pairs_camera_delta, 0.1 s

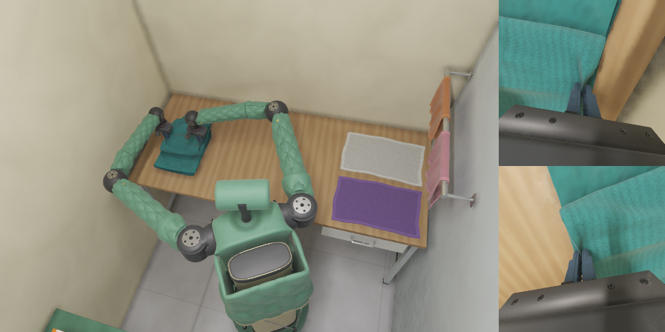R -300 -159 2252, 9 53 84, -95 -19 23, 4. L -514 -186 2299, 10 53 84, -96 -18 23, 7. Base. Camera 2698, -10 -53 -84

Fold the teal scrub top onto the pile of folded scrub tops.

R: position x=-3 y=+6 z=-9 rotation rx=-0.1 ry=+0.1 rz=+0.0 grip=-3 | L: position x=-6 y=+5 z=-9 rotation rx=+0.0 ry=-0.1 rz=+0.0 grip=+1 | base forward=+0 left=+0 turn_left=+0.0
